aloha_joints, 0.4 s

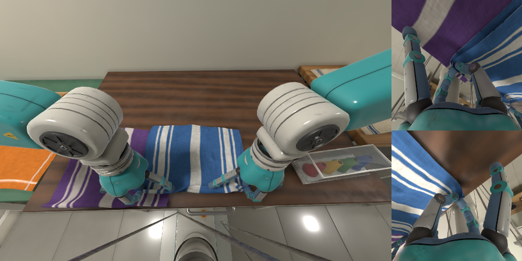R joints 55 33 -100 114 58 -68 -82, 213 -125 876, -18 1 -98, -98 -1 18, 0, tips 0 -4 122, 76 0 122, 0 9 121, -85 0 118. L joints 42 35 -87 115 -127 79 91, 208 133 874, -18 -1 -98, 98 1 -18, 0, tips 0 5 122, 85 0 118, 0 -8 123, -75 0 122. Torso joints 631. Base. Head -1 56. Camera 147 -1 1213, 56 -1 -83, -1 -100 0
[0.732, 0.620, -1.521, 2.004, -2.218, 1.371, 1.590, 0.00, 0.000, 0.005, 0.122, 0.085, 0.000, 0.118, 0.000, -0.008, 0.123, -0.075, 0.000, 0.122, 0.956, 0.581, -1.738, 1.984, 1.015, -1.191, -1.428, 0.00, 0.000, -0.004, 0.122, 0.076, 0.000, 0.122, 0.000, 0.009, 0.121, -0.085, 0.000, 0.118, 0.631, 0.000, 0.000, 0.000, -0.011, 0.974]

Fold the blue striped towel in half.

[0.707, 0.614, -1.533, 2.016, -2.214, 1.376, 1.602, 0.00, 0.000, -0.023, 0.099, 0.085, 0.000, 0.118, 0.000, 0.030, 0.086, -0.075, 0.000, 0.122, 0.934, 0.575, -1.751, 1.995, 1.017, -1.189, -1.416, 0.00, 0.000, 0.023, 0.098, 0.075, 0.000, 0.122, 0.000, -0.026, 0.088, -0.085, 0.000, 0.117, 0.631, 0.000, 0.000, 0.000, -0.012, 0.974]
